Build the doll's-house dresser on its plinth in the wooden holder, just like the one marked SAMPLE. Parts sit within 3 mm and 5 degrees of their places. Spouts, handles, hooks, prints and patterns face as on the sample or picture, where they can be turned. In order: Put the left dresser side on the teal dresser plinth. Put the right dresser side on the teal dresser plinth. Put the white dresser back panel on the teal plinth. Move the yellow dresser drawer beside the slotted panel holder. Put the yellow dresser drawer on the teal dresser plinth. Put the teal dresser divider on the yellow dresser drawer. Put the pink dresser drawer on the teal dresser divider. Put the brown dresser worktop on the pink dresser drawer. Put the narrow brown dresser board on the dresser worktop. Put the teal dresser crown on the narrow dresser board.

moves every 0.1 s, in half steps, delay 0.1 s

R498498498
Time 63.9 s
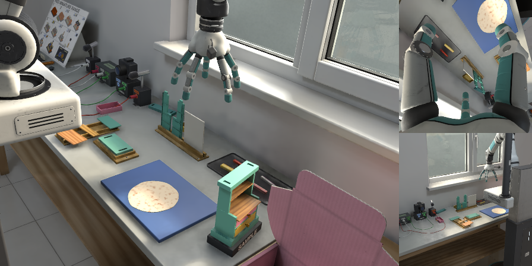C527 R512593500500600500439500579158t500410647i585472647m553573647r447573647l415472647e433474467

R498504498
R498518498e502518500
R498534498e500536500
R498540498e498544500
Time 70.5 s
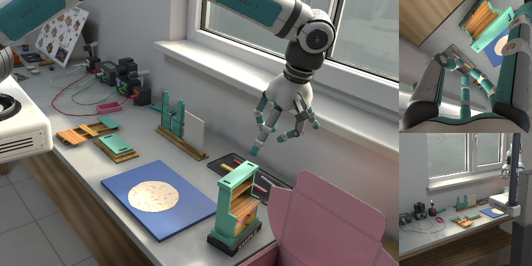C527 R551602456488598516439480576019t500481644i608465633m510514645r490514645l392465633e461513445

R454510577494532502500m502504502r498504502
R445512592492538503500t500500501i502499498m501502501r499502501l498499498
R441512598490542503500
R441512600492544501500
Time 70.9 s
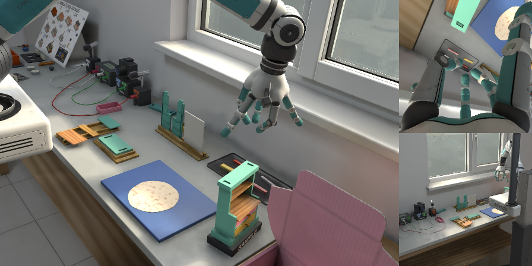C527 R541605474490599513461484591025t500479647i608465633m512517647r488517647l392465633e455506452

R441512600492546501500i504499496l496499496
R441514600492544501500
R443514600494544502500
R441514600494544502500l498499498
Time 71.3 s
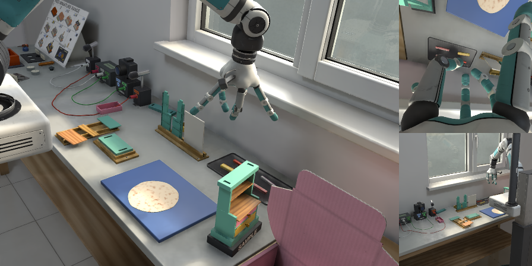C527 R527609500493599509498491600026t500479647i609465633m512517647r488517647l391465633e445500464

R441512600494544500500
R443512600494546500500
R443514598494546500500l496499496
R443516598494544500500
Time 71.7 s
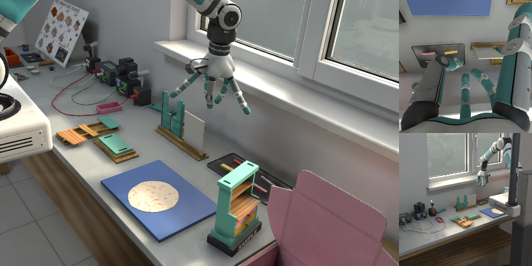C527 R516612520496600506528496596026t500479647i609465633m512517647r488517647l392464633e441499471

R441514598494544500500
R443512600496546500500
R445514596496544498500
R448520587496540498500
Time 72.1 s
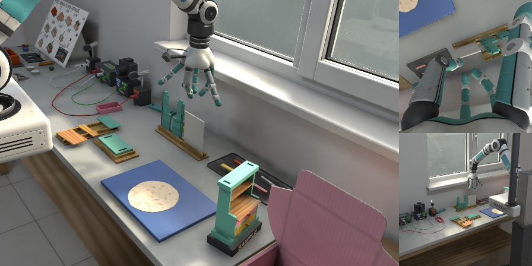C527 R503615542498600502559500581026t500479647i609465633m512517647r488517647l392465633e437501482

R457522573498534498500
R468524552500526498500
R480520531500516500500
R491516513
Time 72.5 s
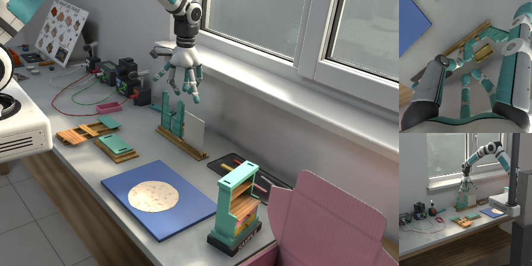C527 R495621557500600500576500565026t500479647i609465633m512517647r488517647l392465633e435506492

R498510502500502500500
hold
hold
hold
hold
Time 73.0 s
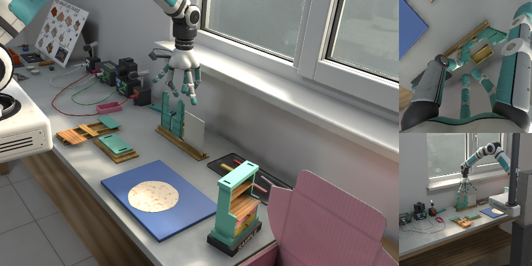C527 R494623558500600499577500564026t500479647i609465633m512517647r488517647l392465633e435508494

R500498496
R502498494
hold
R500498496
hold
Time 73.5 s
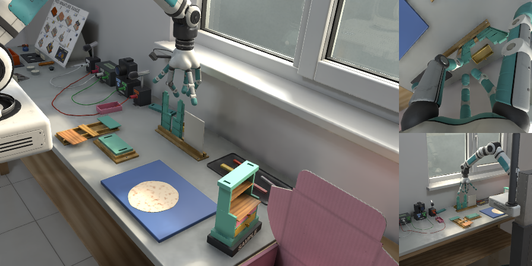C527 R494623558500600499577500564026t500479647i609465633m512517647r488517647l392465633e435508493

hold
R498506496
R498514496
R498524498502500500500
R498532498
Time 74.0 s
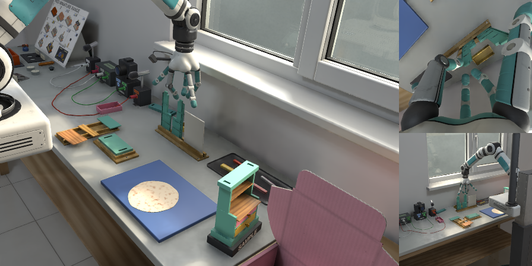C527 R494625558500600500577500564026t500479647i609465633m512517647r488517647l392465633e436508494

R498534496
R500528498
R500518498
R498508498
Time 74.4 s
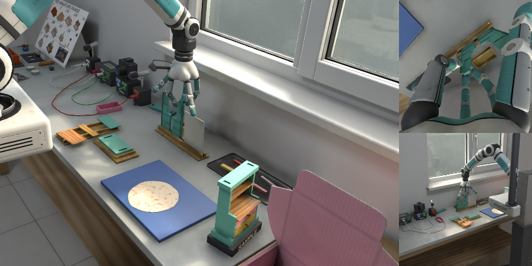C527 R494633558500600500577500564026t500479647i609465633m512517647r488517647l392465633e438512496

R498502498
hold
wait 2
R500498496t500504500m498497500r502497500l495499496
R500500496t500506500m497496500r503496500
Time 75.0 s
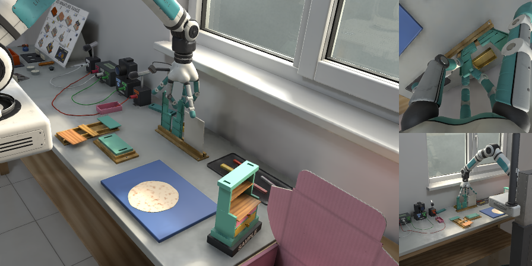C527 R494633558500600500577500564026t500479647i609465633m512517647r488517647l392465633e438512496

R500502498t500506500m497495500r503495500
R500502498t500506500m497495500r503495500
R500500498t500506500m497495500r503495500l498499498
R500500498t500506500m496495500r504495500
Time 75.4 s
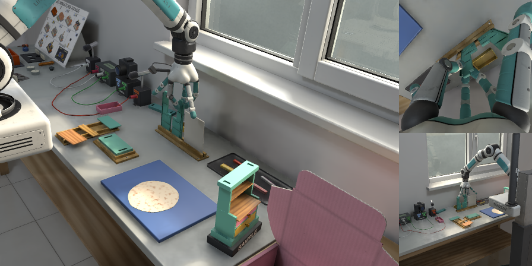C527 R494634558500600500577500564014t500486647i609465633m509512647r491512647l389464631e438512496

Rt500506499m496495499r504495499
Rt500501499m496495500r503497499
Rt500505497m497496497r503496497l501500500
Rt500509494i501500499m495493494r505493494l503501503
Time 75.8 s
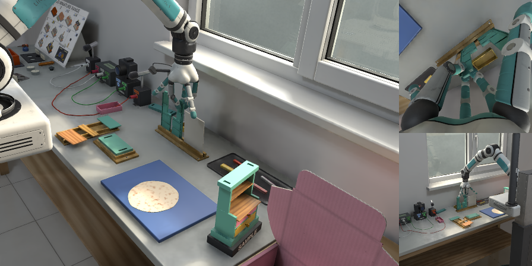C527 R494634558500600500577500564006t500490648i609465633m507509648r493509648l387464629e438512496

R498498496t500513492i497501502m493492492r507491493l506502506
R498490496t500512493i495501504l507502506
R500478498i496501503m494492494l507502505
R500468498i498501502l506502504
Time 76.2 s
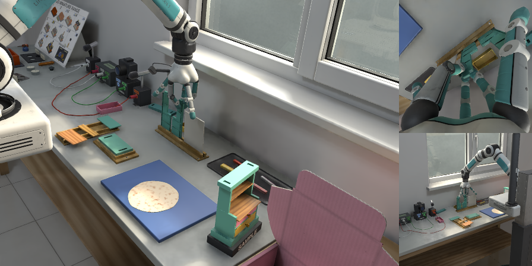C527 R494633558500600500577500564004t500491646i602467638m506508647r494508647l395466636e438511496

R498462496500498500500i499501501l505502503
R487460489500490500500i499500500l506502504
R473460482500478500500l507502504
R454464469500462500500
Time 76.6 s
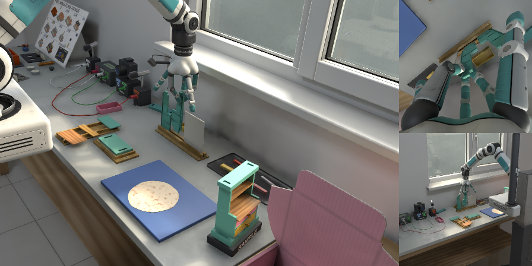C527 R493626557500600500575500566004t500491646i600468640m506508647r494508647l401468640e435508494

R437468459500448500500i496502503l505501503
R421470452500436500500i494502504l504501502
R409472450498428500500
R405480459498424500500i499500501m494491494r506491494
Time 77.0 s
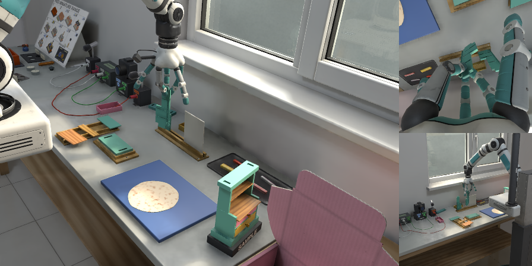C527 R480619550500600501545499589004t500491646i597469642m506508647r494508647l407470644e426497486

R404492475500424502500i500500499l502501501
R400506493500424502500i501500499
R399516509498426502500
R403526517498430500500i498501501
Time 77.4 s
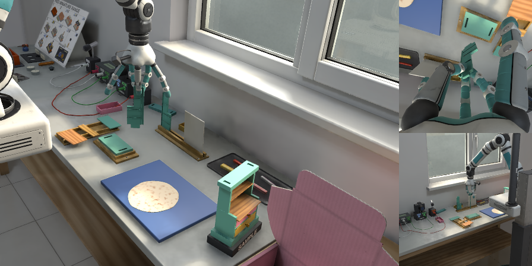C527 R458618544500600500487500599004t500491646i594469643m506508647r494508647l410471645e414489479

R413530518500436500500
R433528513500450502500
R453524509500466502500i497501501
R476518502502482502500
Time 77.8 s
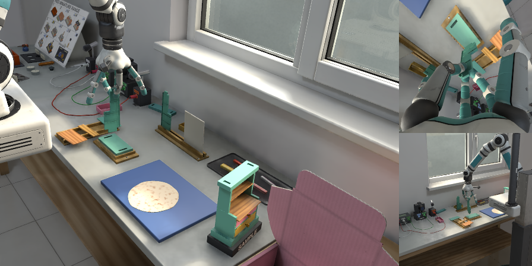C527 R438625549501600499441501580004t500491646i593470644m506508647r494508647l410471645e408490484

R490512499
R498506498i498500501r505491495
R500500498500500500500
hold
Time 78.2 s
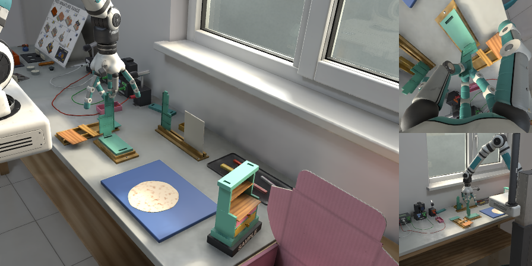C527 R435628549500600500436500577004t500491646i590471645m506508647r494508647l410471645e408490485

hold
R500500498502500500500
R500504498504500498500
R500504496504498498500
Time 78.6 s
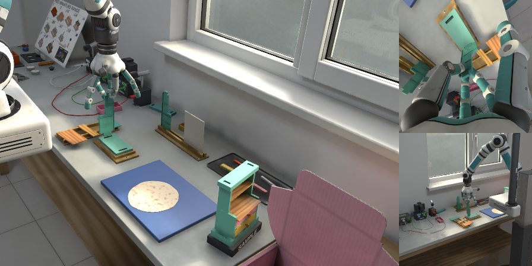C527 R436628549500600500436500577004t500491646i589471645m506508647r493508647l410471645e408490485

R500502498504498498500
R500502498
R498502498
R498504496
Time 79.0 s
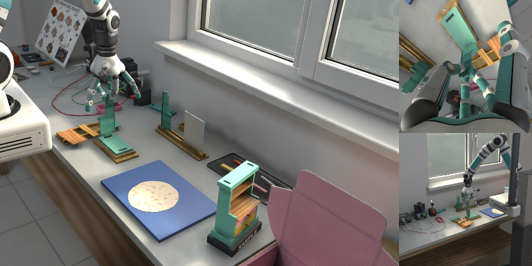C527 R436629549501600503436499576004t500491646i589471645m506508647r493508647l410471645e408490485

R500508496
R500506498
R500504498
hold
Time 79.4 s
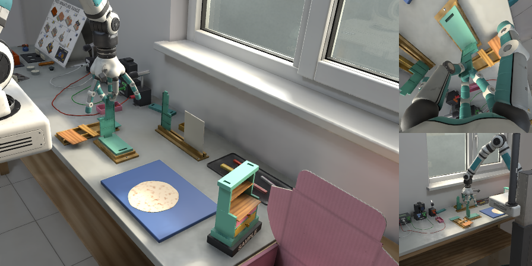C527 R436630550501600503436499576004t500491646i589471645m506508647r493508647l410471645e409491486

hold
R498506496t500514492i502500499m492489492r507489492l499500499
R498512494t500523484i504499498m487482485r512482485l497499498
R498518494t500529477i503499499m483477479r516477479l498499499
R498522494t500529476i501500500m484477478
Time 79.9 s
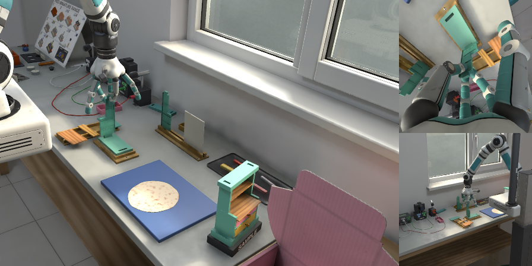C527 R436631550501600503436499576003t500492646i590471645m506508646r494508647l410471645e409491486

R498524494i498501501m484477479r516477479l501500501
R497524492i499501500r517477479l502501501
hold
Ri499500500
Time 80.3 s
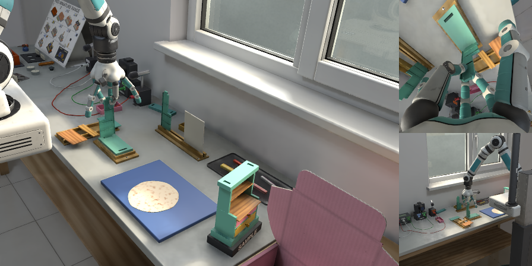C527 R436634549501600503436499576002t500493645i590471645m504508646r494508646l410471645e410492488

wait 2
R498510494
R500512494
R502518496
R502522496
R502520496
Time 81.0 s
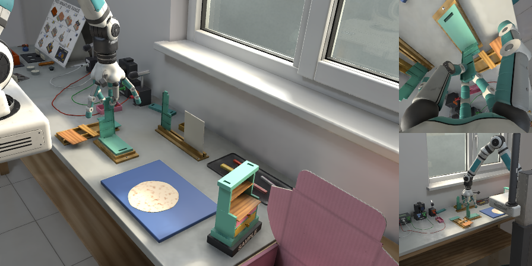C527 R436636549501600503435499576002t500493645i590471645m505508646r494508646l410471645e411493490

R500510496
hold
R500508496
hold
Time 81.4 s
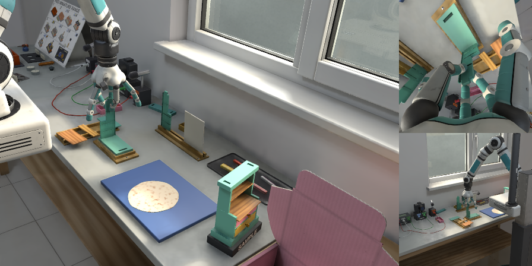C527 R436637549501600503436499576002t500493645i590471645m505508646r494508646l410471645e411494490

hold
hold
R498508496
hold
R498506494
R498504494
R498500496
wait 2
R498500496t500514489m495492493r506492493l501500500
Rt500489499m505506501r495506501
Rm505506500r495506500
Rt500489498m505507500r495507500
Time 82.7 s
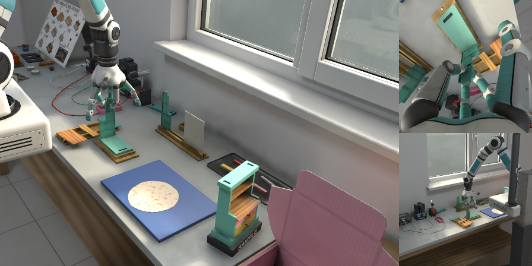C527 R436637549501600503436499576005t500491644i590471645m506509646r493509646l411471645e411494490

Rt500489501m505507500r496507500
Rt500494502r497505500
Rt500498503m503503501
hold
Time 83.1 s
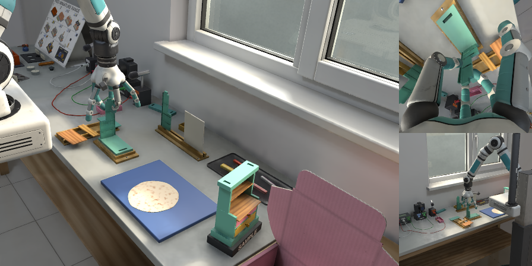C527 R436637549501600502436499576027t500477644i590471645m512517646r488517646l411471645e411494490

hold
hold
hold
R500488498i523493484l476492484
R500476498t500505498i521493486m497495498r503496498l478493486
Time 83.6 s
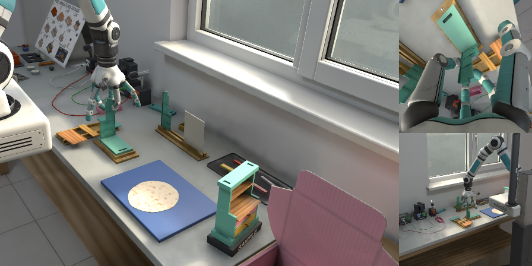C527 R436637549501600503436499576029t500478646i590471645m513518647r487518646l411471645e411494490

R502460498500496500500t500501500i519494487m499499500r500499500l481494486
R508448501500490500500t500504498i507498495m497496498r502497498l494498495
R521440510500476500500t500511495i497501502m494492495r506492496l502501502
R535440520500460500500t500499500i500500499m500499500r500501500l498500499
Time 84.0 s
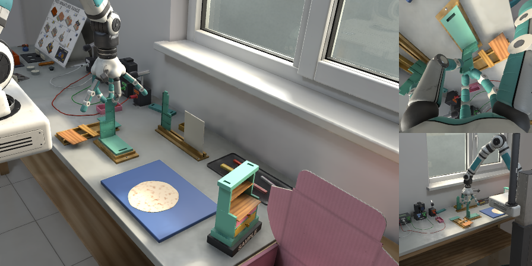C527 R437629550501600503433499574024t500480645i612464630m512516646r488516645l389464630e409490485

R554454532498442500500t500503499i498500502m498497499r502497499l501501501
R567470539498428498500t500493504i504499497m504505503r497505503l497499497
R577486544498420498500
R581494546498418498500l498499498
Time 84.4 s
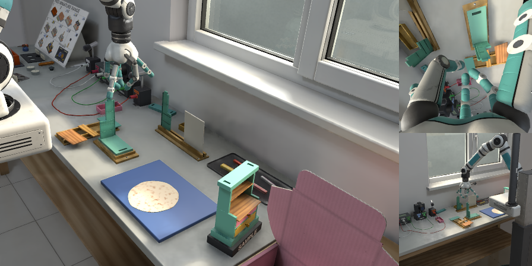C527 R448619556501600502408500540017t500484644i611464630m509513644r490514644l389464631e412491485

R581498548498418498500
R581498548500418500500
R577500544500422500500
R570504537500428498500
